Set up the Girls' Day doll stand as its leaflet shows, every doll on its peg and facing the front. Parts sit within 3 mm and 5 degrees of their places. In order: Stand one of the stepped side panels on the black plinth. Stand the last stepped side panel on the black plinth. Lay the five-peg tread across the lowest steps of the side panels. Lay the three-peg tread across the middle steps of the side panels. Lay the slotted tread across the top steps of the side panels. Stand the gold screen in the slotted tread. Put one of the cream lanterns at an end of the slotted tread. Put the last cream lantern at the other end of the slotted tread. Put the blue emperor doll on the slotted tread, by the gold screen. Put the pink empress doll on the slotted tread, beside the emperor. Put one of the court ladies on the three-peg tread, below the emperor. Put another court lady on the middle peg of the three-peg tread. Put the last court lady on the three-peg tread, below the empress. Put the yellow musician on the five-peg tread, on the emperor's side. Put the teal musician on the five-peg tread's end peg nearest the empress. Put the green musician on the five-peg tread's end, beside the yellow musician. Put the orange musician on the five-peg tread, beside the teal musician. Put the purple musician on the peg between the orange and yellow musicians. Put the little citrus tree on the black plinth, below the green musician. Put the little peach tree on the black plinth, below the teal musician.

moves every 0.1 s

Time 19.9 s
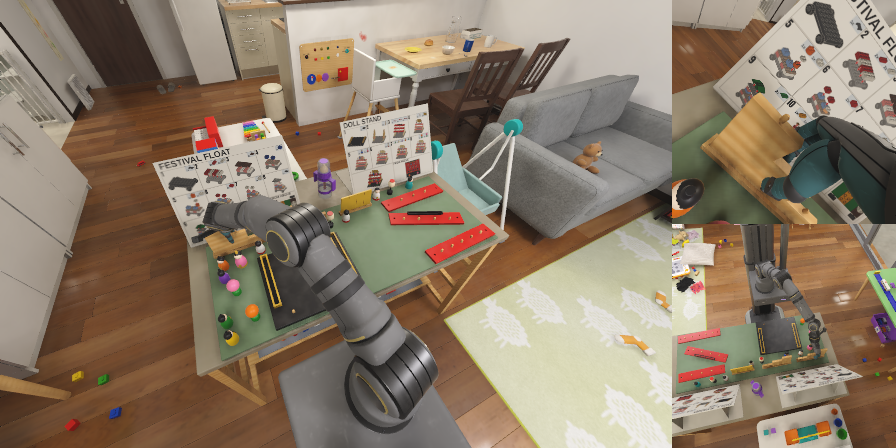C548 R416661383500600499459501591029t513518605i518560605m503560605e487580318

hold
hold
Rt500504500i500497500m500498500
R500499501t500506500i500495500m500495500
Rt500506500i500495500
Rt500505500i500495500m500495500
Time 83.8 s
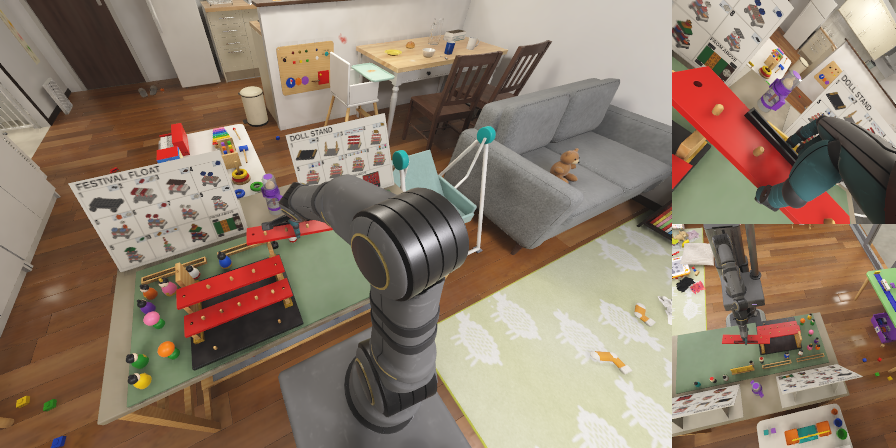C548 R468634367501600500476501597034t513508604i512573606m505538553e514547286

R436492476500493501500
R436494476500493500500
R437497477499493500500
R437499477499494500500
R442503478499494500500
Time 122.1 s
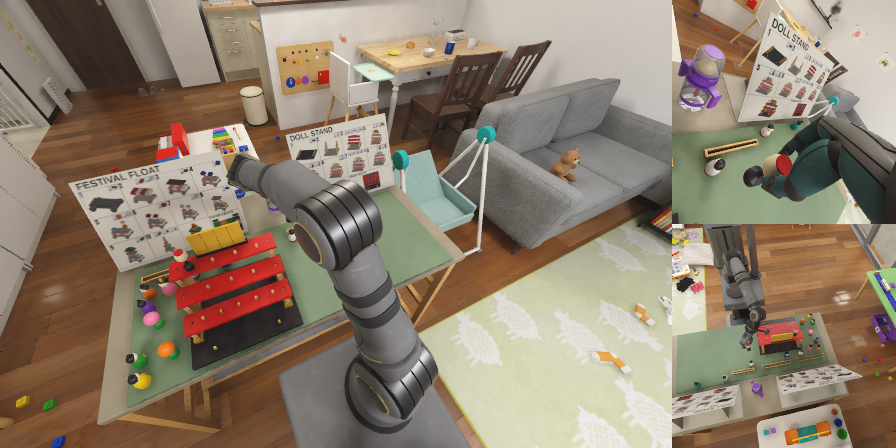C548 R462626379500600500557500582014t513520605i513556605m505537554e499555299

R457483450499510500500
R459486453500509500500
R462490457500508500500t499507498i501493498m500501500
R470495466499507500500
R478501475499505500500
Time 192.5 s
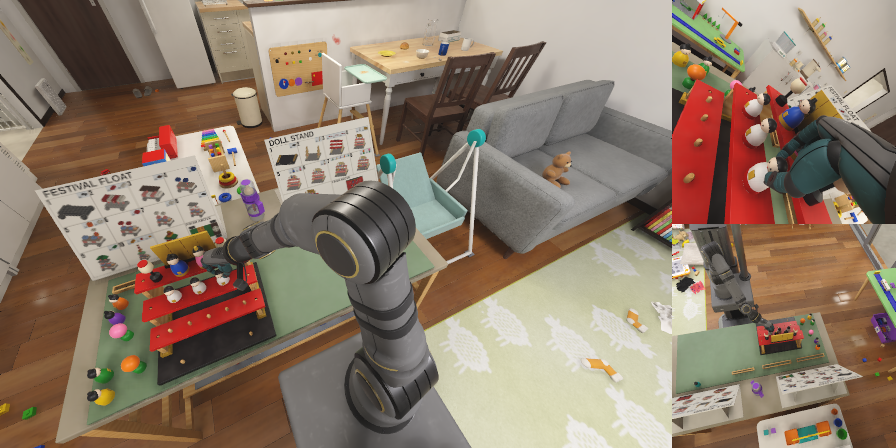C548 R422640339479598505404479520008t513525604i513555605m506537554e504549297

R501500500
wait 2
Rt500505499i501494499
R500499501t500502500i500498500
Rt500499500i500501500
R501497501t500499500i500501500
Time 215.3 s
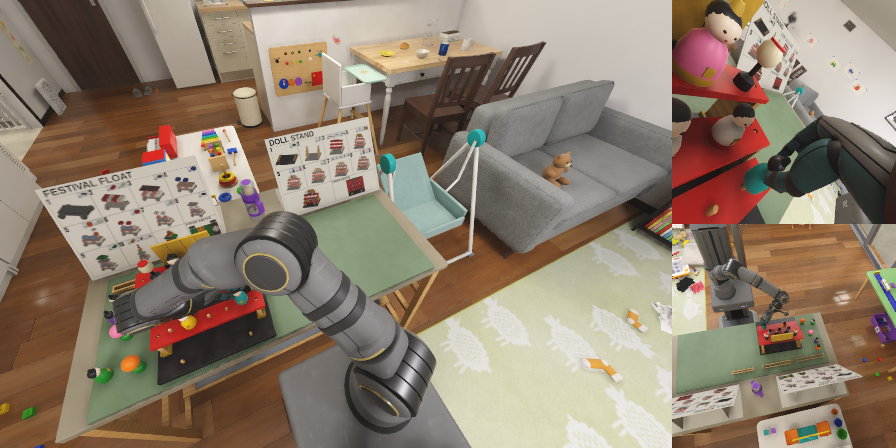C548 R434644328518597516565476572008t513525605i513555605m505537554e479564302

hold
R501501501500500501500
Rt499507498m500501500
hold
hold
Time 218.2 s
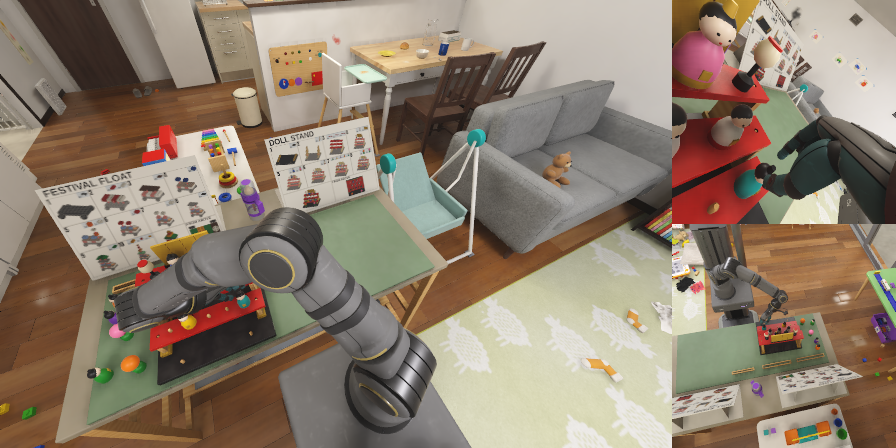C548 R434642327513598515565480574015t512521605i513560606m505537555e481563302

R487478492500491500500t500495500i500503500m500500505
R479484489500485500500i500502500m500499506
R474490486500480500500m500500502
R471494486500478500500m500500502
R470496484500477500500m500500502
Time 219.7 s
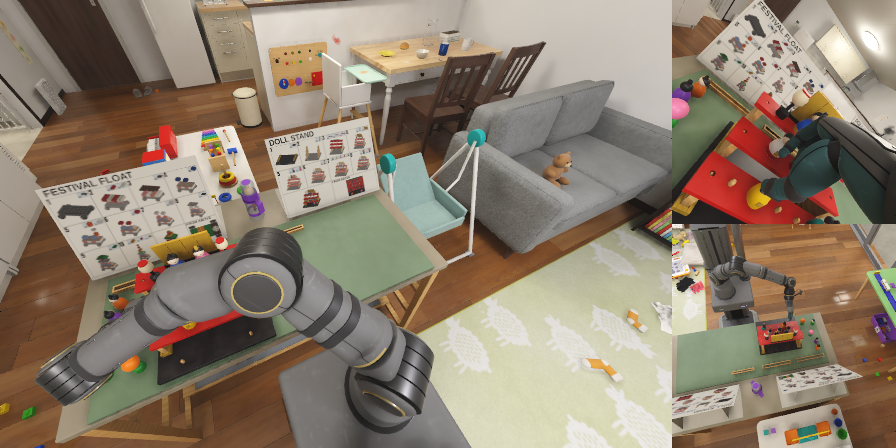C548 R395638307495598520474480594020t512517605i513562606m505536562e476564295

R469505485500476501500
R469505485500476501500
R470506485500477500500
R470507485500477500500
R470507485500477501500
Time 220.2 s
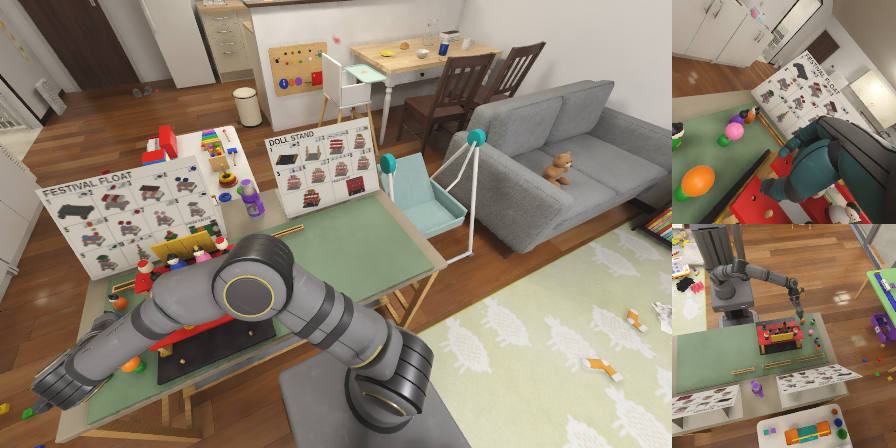C548 R380641300488598517442479579020t512517605i513562606m505536562e472568295

R469508485500476501500
R469509485499476501500
R469510486499477500500
R470511486500477501500
R470513486500477501500
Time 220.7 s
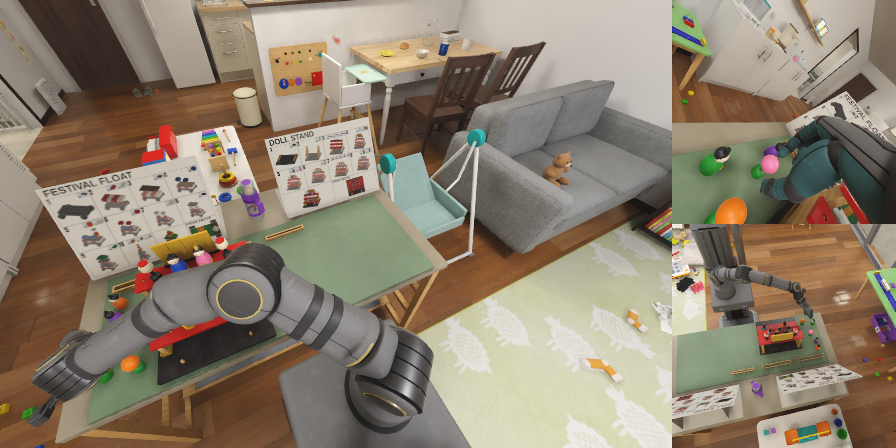C548 R366646293483598512418479553020t512517605i513562606m505536562e468575297

R472515486500478501500
R474517488500481501500
R478518491499484501500
R485518494499488501500
R491517496500492500500
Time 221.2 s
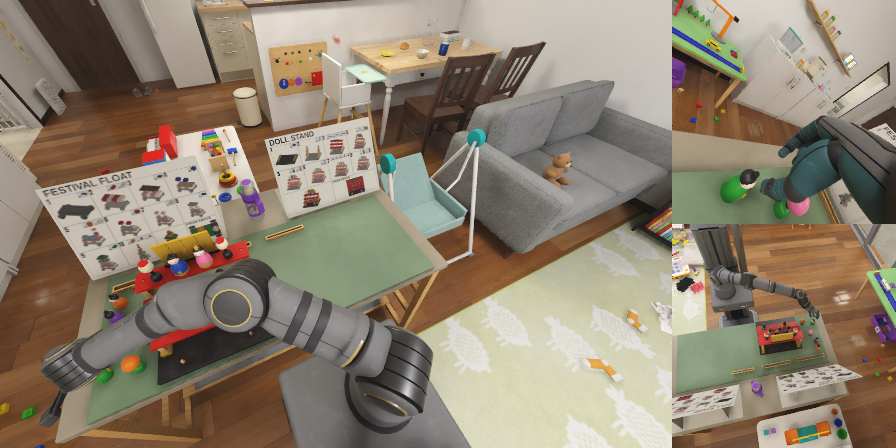C548 R356654288480598506407479530020t512517605i513562606m505536562e463585298

R496511498500496500500
hold
hold
hold
R501502500500503501500
R501505500500506501500
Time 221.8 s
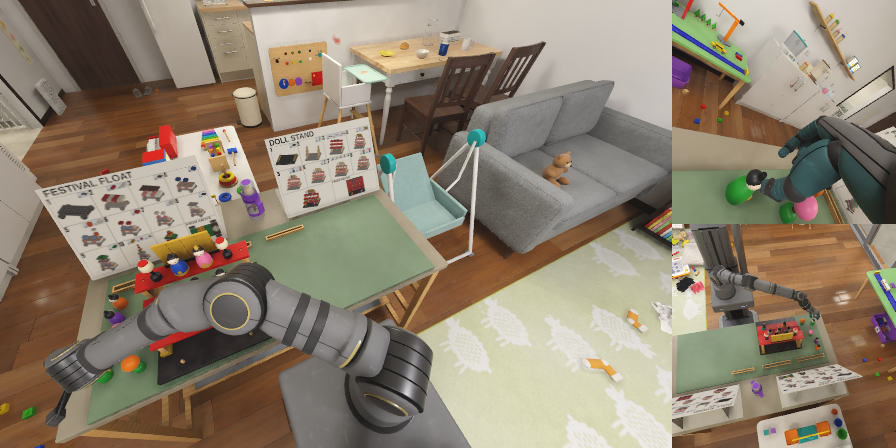C548 R355656288480598506406479529020t512517605i513562606m505536562e462588298

R501510499500509500500
R501514500500512500500
R501516499500512500500
R501515500500511500500
R501513500500507500500
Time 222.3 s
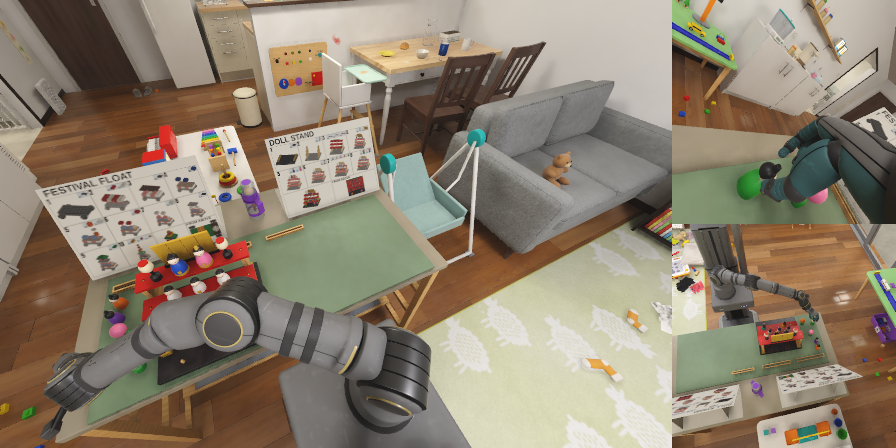C548 R355663287481598509412479543020t512517605i513562606m505536562e459592293

R501510500
R501507501
hold
hold
Rt501504500i500496500
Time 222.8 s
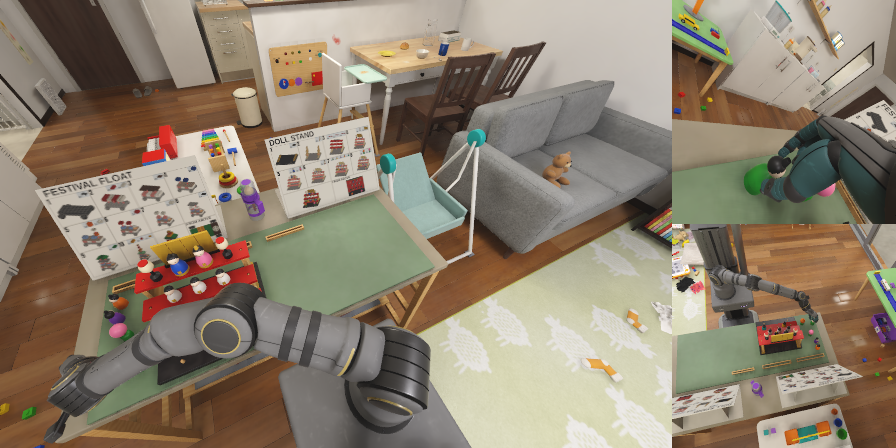C548 R355666287481598510414479546019t512517605i513562606m505536562e458594292

Rt501507500i500494500
Ri500494500
Rt500506500i500493500
Rt500505500i501494500
Rt500502499i500497499
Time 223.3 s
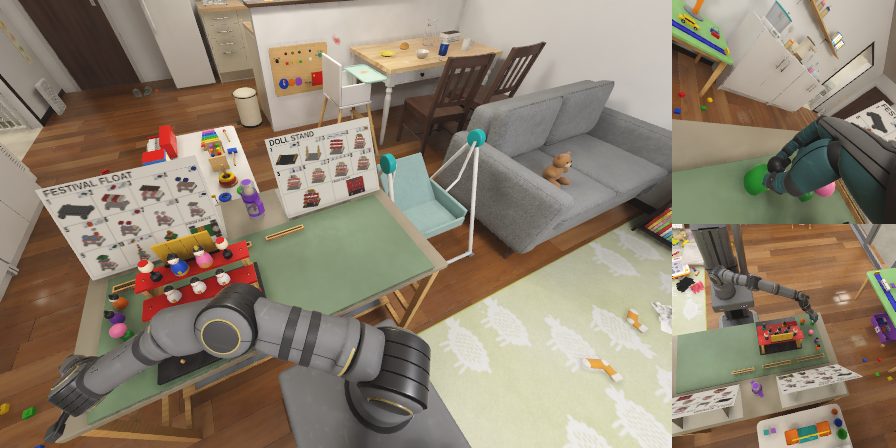C548 R355665287481598510414479546010t513524605i513555606m505536562e458594292

Rt500506498i501494498m500500499
Rt501508497i501492497m500500497
Rt501509498
Ri501493498m500500497
Rm500500497
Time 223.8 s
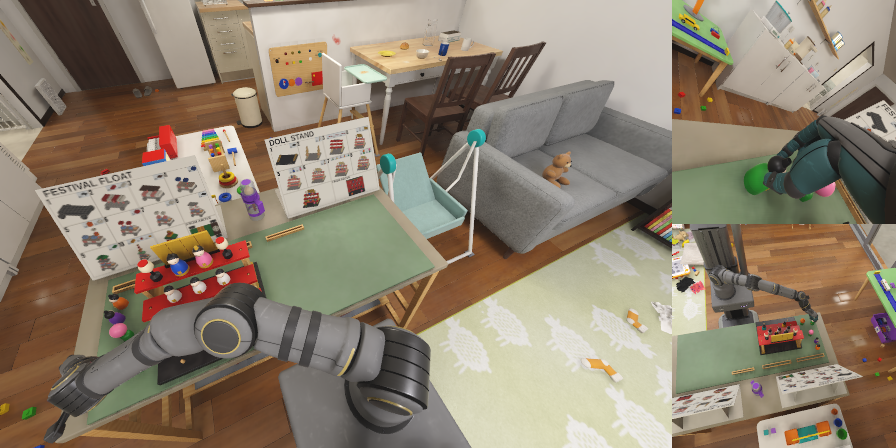C548 R355666287481598510414479546009t513524605i513554605m506537559e458594292

hold
hold
R501487500m500500497
R501474500
R501458501
R501450501
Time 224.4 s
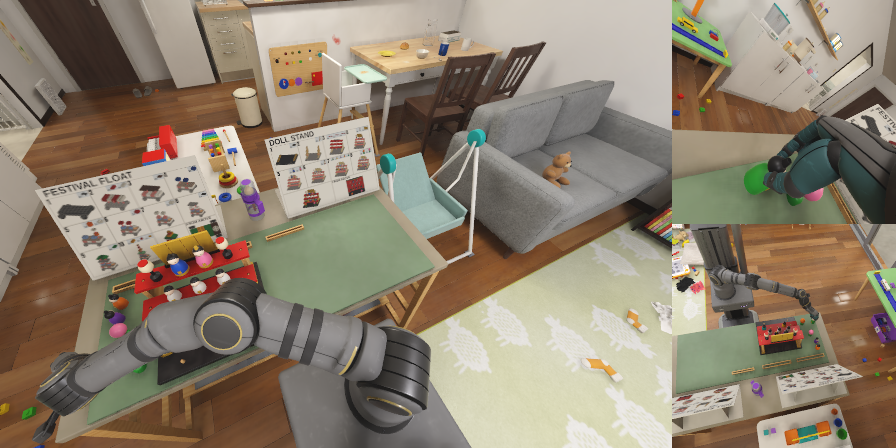C548 R355658287481598510414479546009t513524605i513554605m506537555e460590293

R501447500
R501452500
R501468501
R501484501
hold
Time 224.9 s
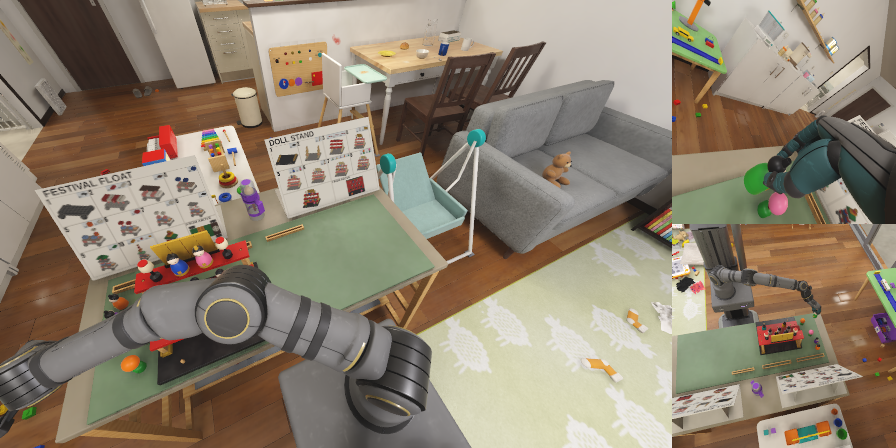C548 R355641287481598510414479546009t513524605i513554605m506537555e462583293

hold
hold
hold
B500504500
B500511500
R499500500 B500518500
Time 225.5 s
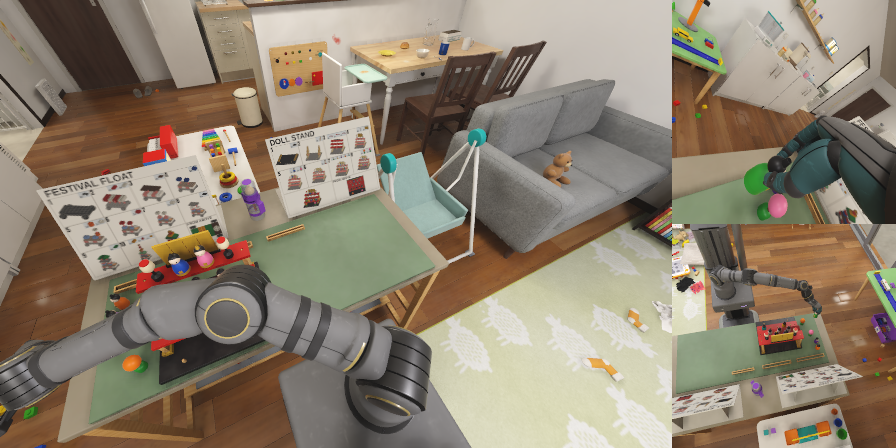C548 R354640287481598510414479546009t513524605i513554605m506537555e461583293

B500526500
B500533500
B500540500
B500546500
B500551500
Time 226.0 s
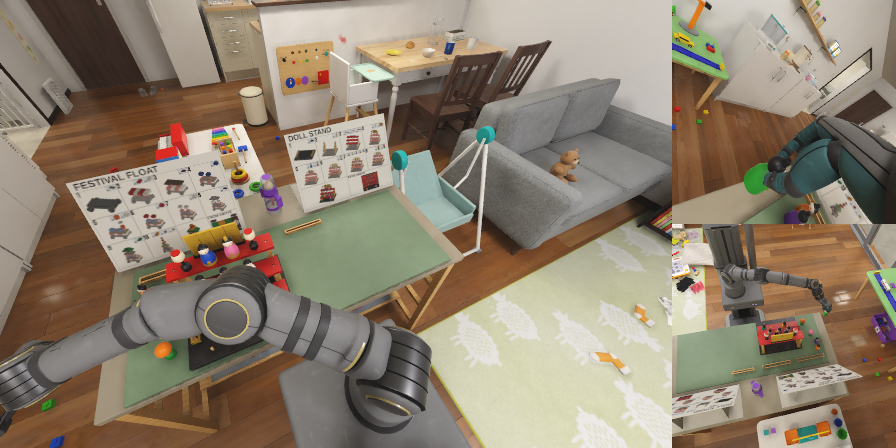C549 R354646283481598510414479547009t513524605i513554605m506537555e461588288

B500556500
B500561500
B500565500
B500568500
B500571500
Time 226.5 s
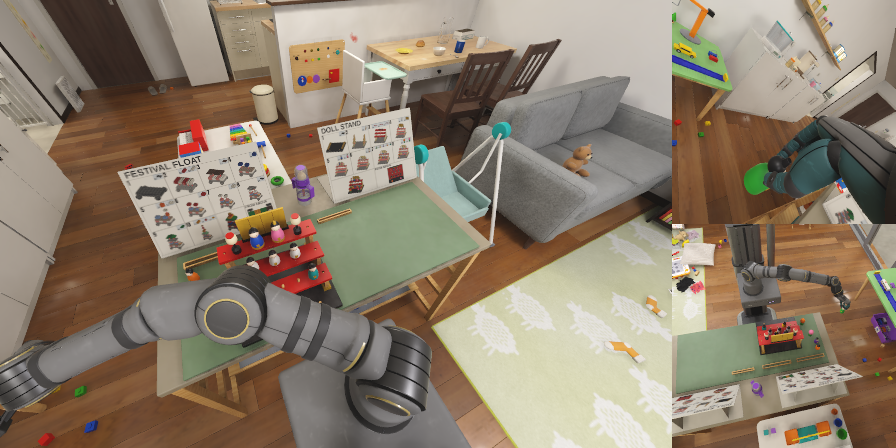C548 R355647280481598510413479545009t513524605i513554605m506537555e462590286

B501572500
B501572500
B500572500
B500571500
B500569500
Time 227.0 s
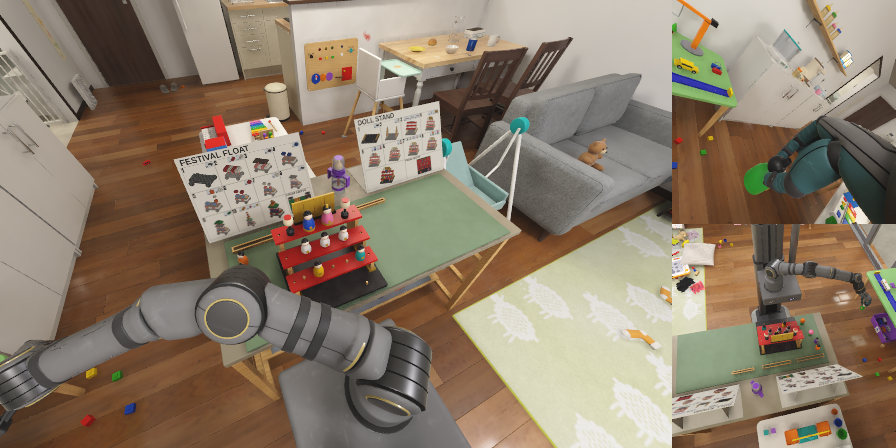C548 R354645282481598510414479546009t513524605i513554605m506537555e461587287

B500567500
B500564500
B500559500
B500554500
B500549500
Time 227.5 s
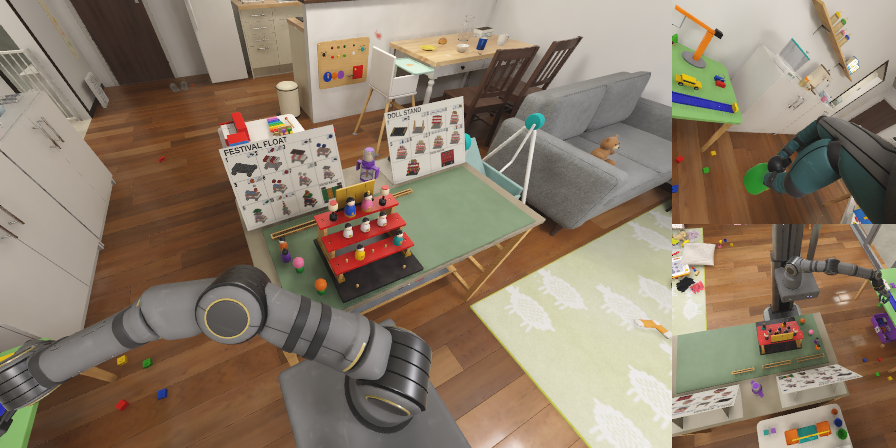C548 R353645281481598510414479546009t513524605i513554605m506537555e460587287

B500543500
B500536500
B500529500
B500522500
B500515500
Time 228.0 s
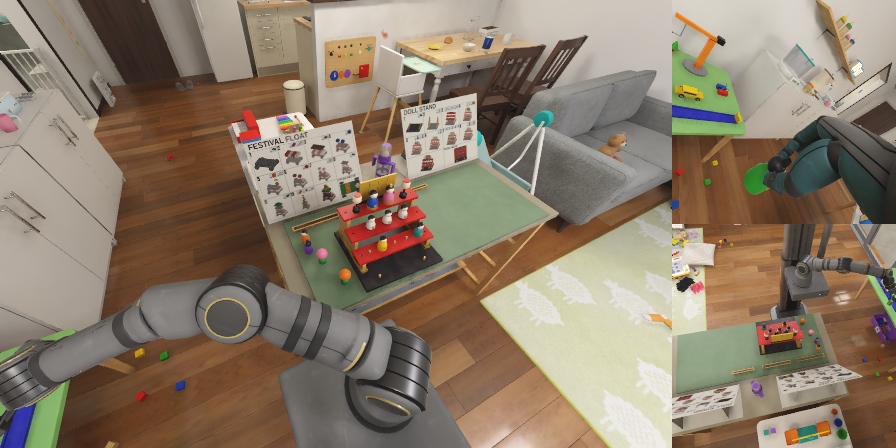C549 R359645284481598510414479546009t513524605i513554605m506537555e465587290

B500507500
hold
hold
R502495502500501500500
R504492504500502500500
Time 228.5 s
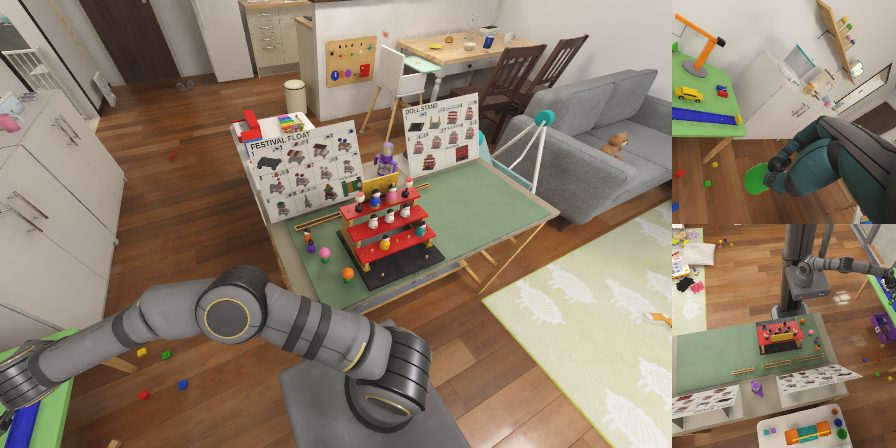C548 R358644284481598510414479546009t513524605i513554605m506537555e465586290

R512486512500505500500
R522484520500509500500
R534483531500515500500
R542485537500519500500
R549487542500522500500
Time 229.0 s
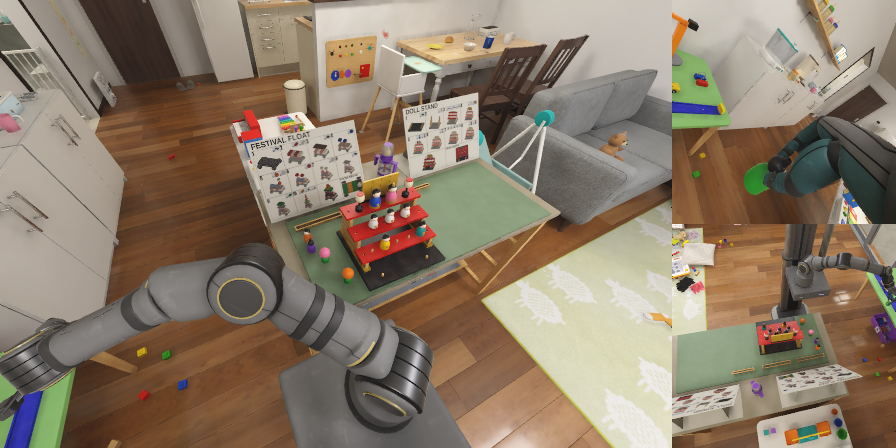C548 R368637294483598513423479560009t513524605i513554605m506537555e472576294

R552490543500523499500
R554492543500523499500
R555494542500523499500
R557495541500523499500
R558495539500523499500
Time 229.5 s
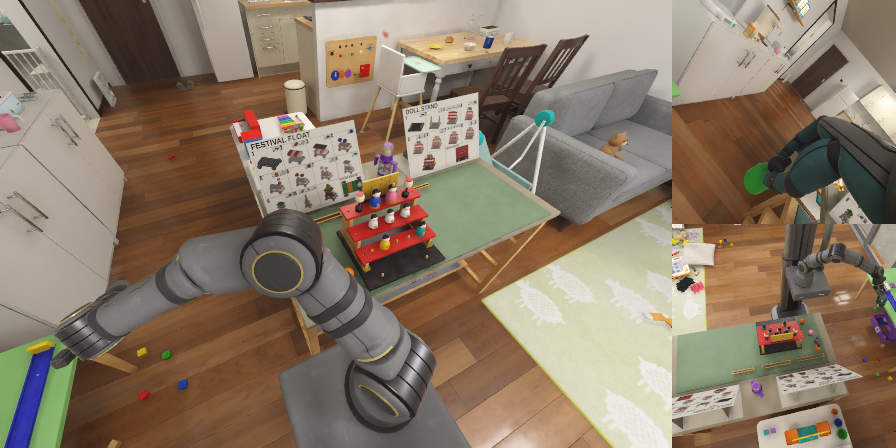C548 R392634312488598518448479582009t513524605i513554605m506537555e485563296

R558496538500522499500
R558497537500522499500
R560498536500522499500
R561499535500522499500
R561499533500522500500
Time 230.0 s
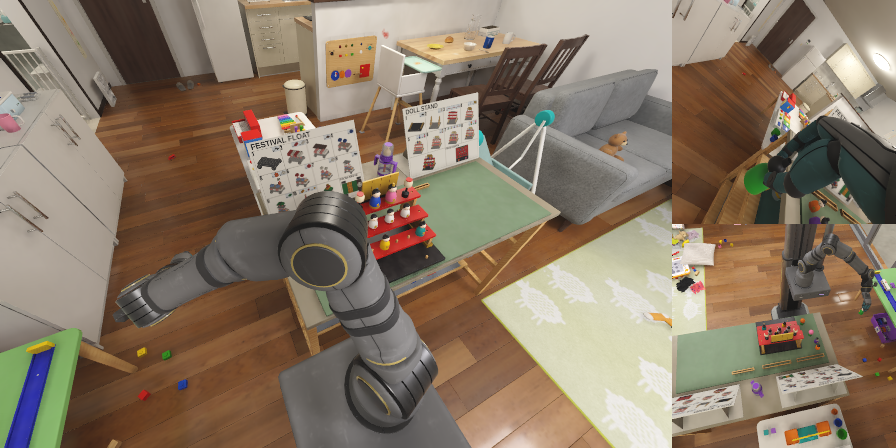C548 R418633329495598521478479595009t513524605i513554605m506537555e498555293

R561500532500522500500
R561500531500522499500
R562501530500521499500
R562501529499521499500
R563502528500521500500
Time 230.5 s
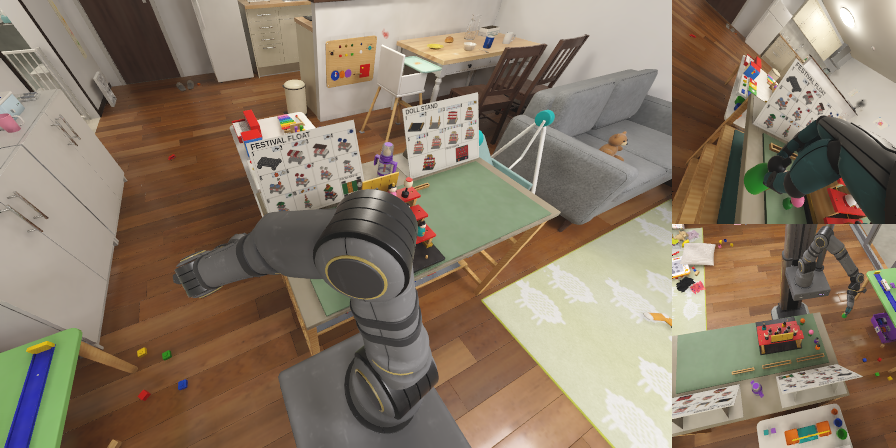C548 R446633342503598521510479597009t513524605i513554605m506537555e508550287

R564502527500521499500
R564503526500520499500
R564504525500520499500
R564504524500520500500
R564505522500519500500
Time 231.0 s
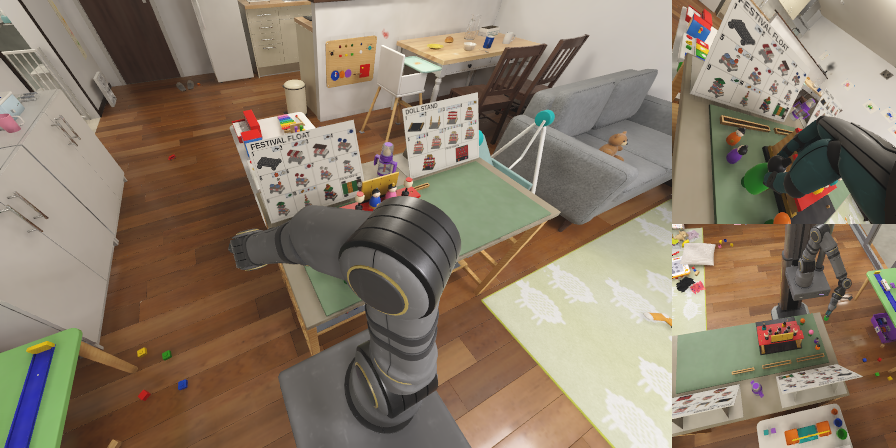C548 R475635354509598519540479589009t513524605i513554605m506537555e514548283

R565505522500519500500
R565507521500519499500
R565508520500519499500
R565509519500519499500
R564511518500518500500t502508498m500501499
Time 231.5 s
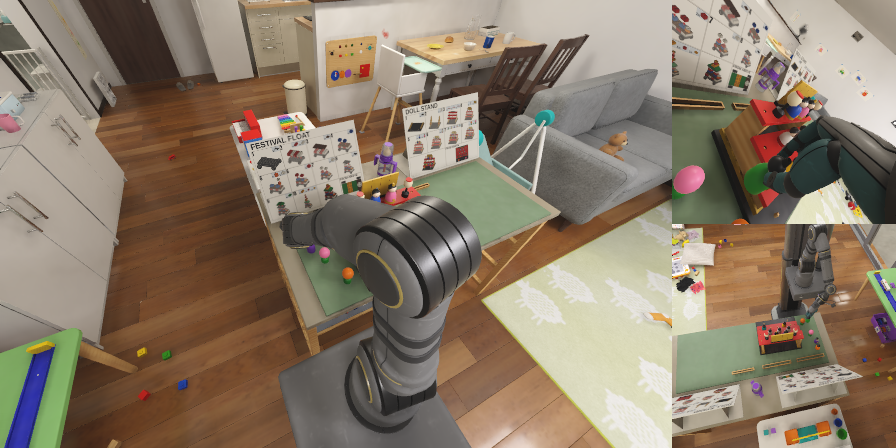C548 R504638363514598515564479574009t513524605i513554605m506537555e517548284

R560513516500517500500
R554515514500514500500
R541515510500511499500
R529516507500508499500
R516515504
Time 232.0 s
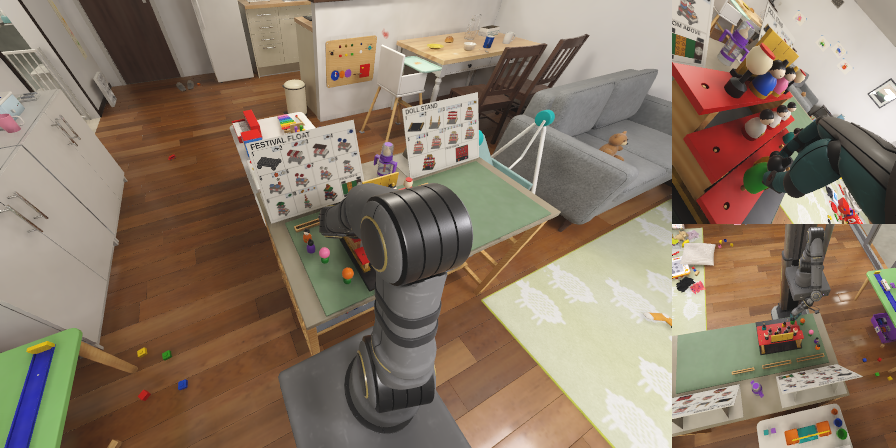C548 R525644367517598512577479560009t514524605i513554605m506538554e518549292

R507514502500502500500
R502509501
hold
hold
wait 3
R499500500
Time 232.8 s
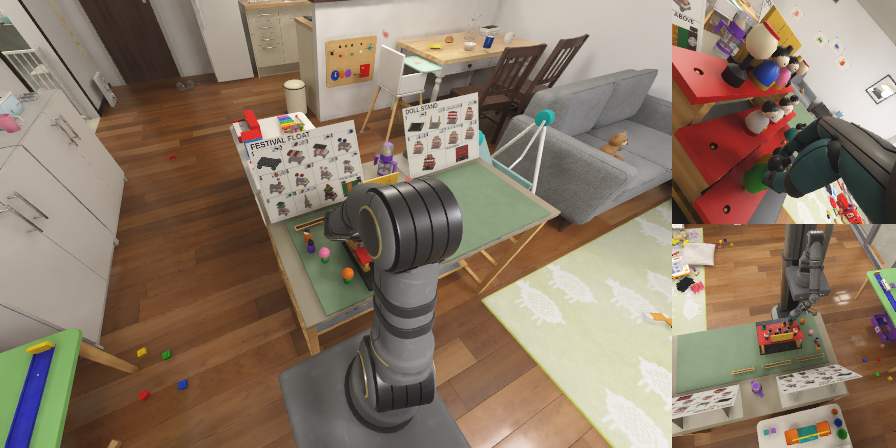C548 R528648368518598511579479558009t514524605i513554605m506538554e518550295

hold
hold
Rt500508498
hold
R500500501
hold
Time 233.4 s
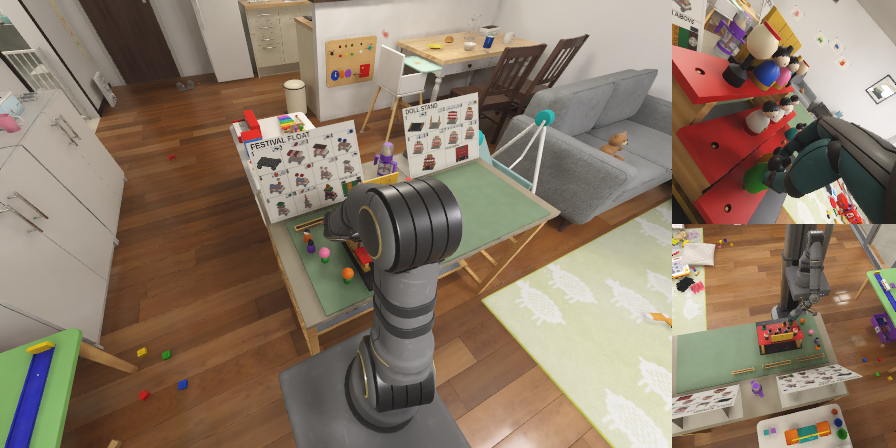C548 R528648368518598511579479558009t514524605i513554605m506538554e518551295

R500501500
R500504499498499499500
R499507499
R499509500
R500509500
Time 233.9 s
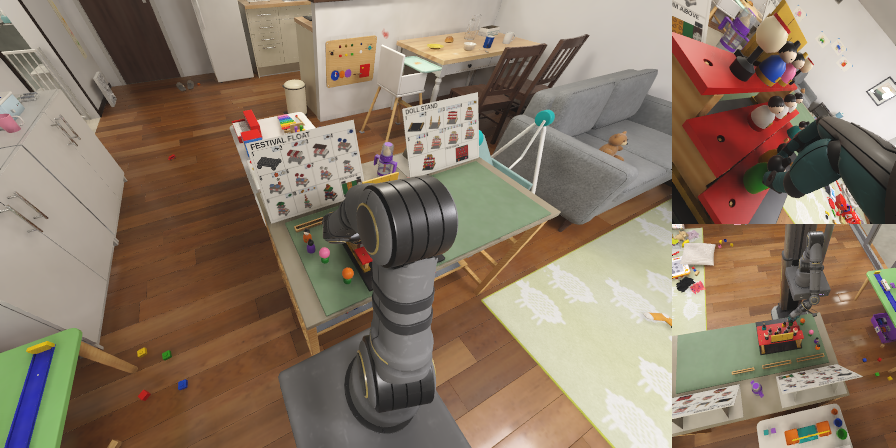C548 R527651368518598510578479559009t514524605i513554605m506538554e518551297

R500508500
R500506500
R500503501
Rt499508498
hold
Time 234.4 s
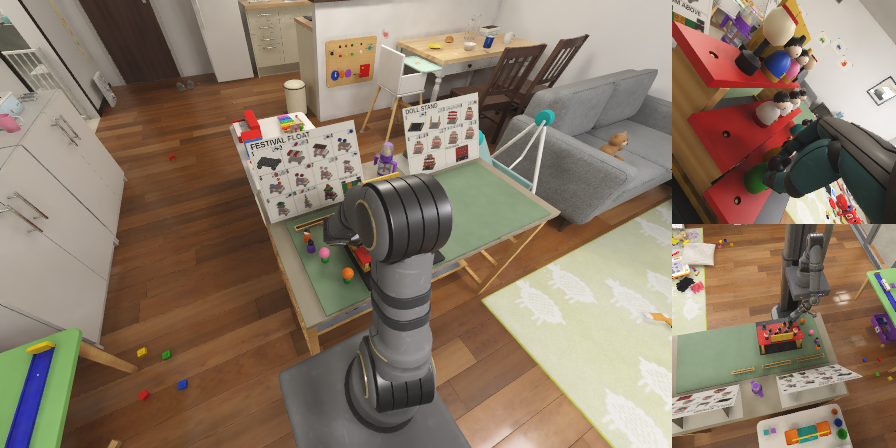C548 R527653368518598510578479559009t513524605i513554605m506538554e517552299

hold
Rt500504499i500497499
R500499500t501500500i500499500
Rt501499500i500501500
R500497500t501498500i501501500
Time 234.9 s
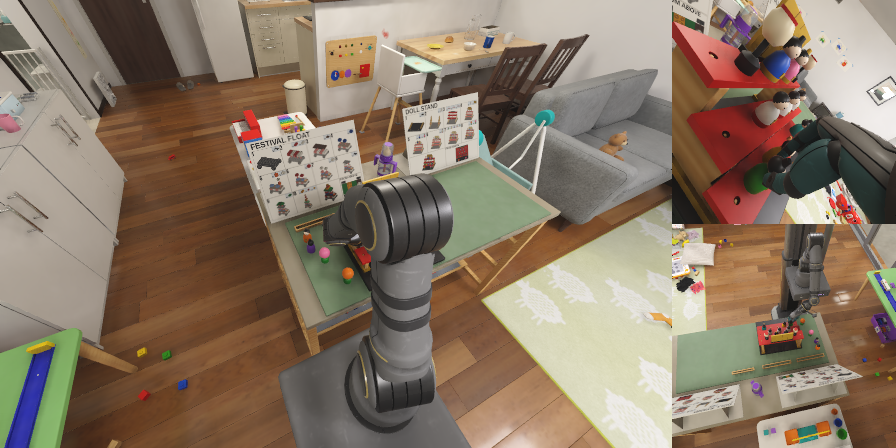C548 R527653368518598510578479559011t513523605i513555605m506538554e517552298

R501490501t500498500i500502500
R500481501t500497500i500503500
R498474501t500496500i500503500
R493472503499501501500t500498500i500501500m500499503
R481476510499503502500t500496500i500503500m500500505
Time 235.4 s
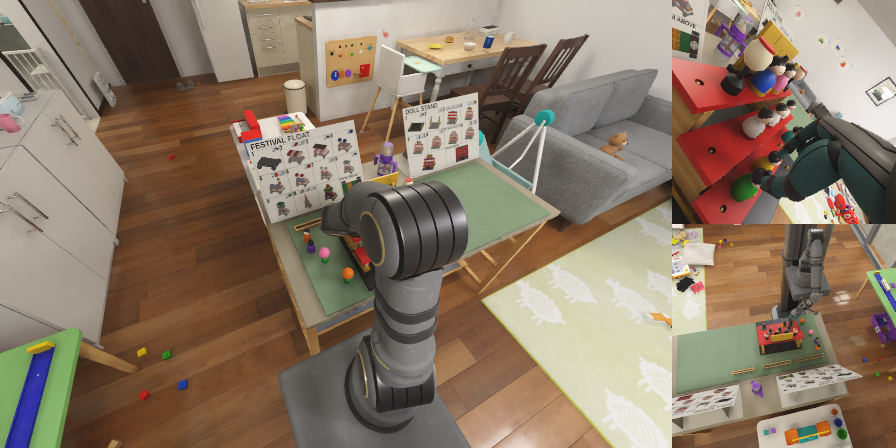C548 R526643368518598509579480558016t513519605i513559605m506537555e518550293

R467481517498506503500m500500505
R454488523498507505500m500500505
R446493526497508506500t499499500
R443499527497509506500m500499503
R443503527497509506500
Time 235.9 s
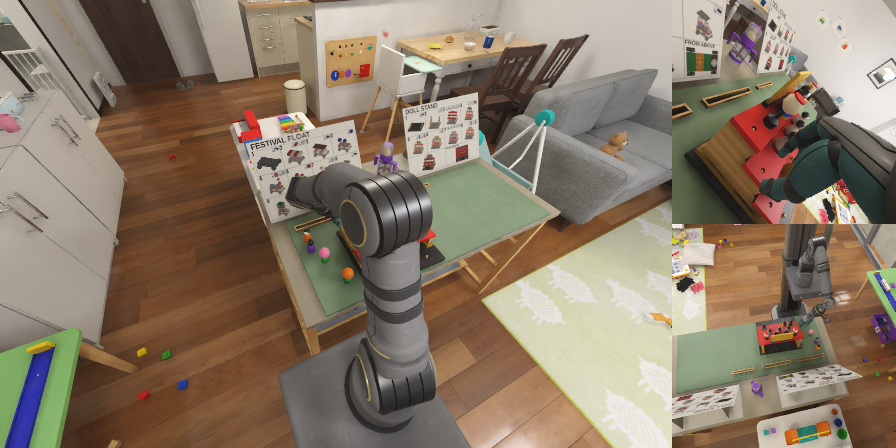C548 R504639379511599504587488549020t513517605i513561605m506536562e514554303

R443509527498509506500
R444513527499509506500
R447520526499508506500
R452526523500508506500
R462531518500506505500
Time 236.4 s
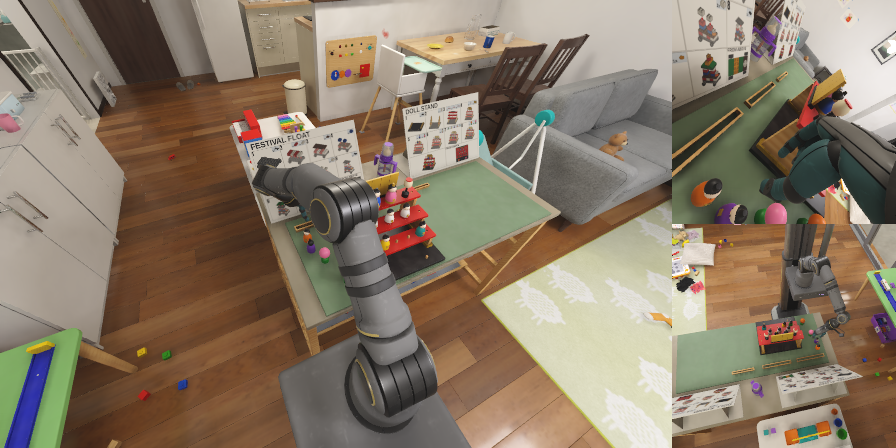C548 R480648390503600500593497537020t513516605i513561605m506536562e502570320

R473533513500504504500
R484531509500502503500
R492526505
R497516502
R500507501
